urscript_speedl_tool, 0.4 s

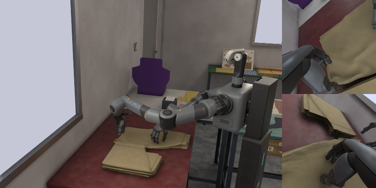R 154 891 1698, -1 100 -1, -82 -1 -57, 40, tips 17 19 124, 26 75 125, 6 75 124, -15 75 121. L -107 826 1670, -3 98 -18, -12 -18 -98, 54, tips 17 -12 123, 27 -82 125, 6 -82 124, -16 -80 121. Base. Camera 911, 1 32 95, 100 -3 0

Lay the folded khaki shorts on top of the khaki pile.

speedl(in_tool([0.000, 0.000, 0.000, 0.00, 0.00, 0.00]), a=5) # right
rq_move(147) # right
set_thumb([0.000, 0.000, 0.000]) # right
set_index([0.000, 0.000, 0.000]) # right
set_middle([0.000, 0.000, 0.000]) # right
set_ring([0.000, 0.000, 0.000]) # right
speedl(in_tool([0.067, -0.029, -0.055, -0.18, 0.00, 0.06]), a=5) # left
rq_move(94) # left
set_thumb([0.000, 0.000, 0.000]) # left
set_index([0.000, 0.000, 0.000]) # left
set_middle([0.000, 0.000, 0.000]) # left
set_ring([0.000, -0.003, 0.000]) # left
set_base([0.000, 0.000, 0.000])
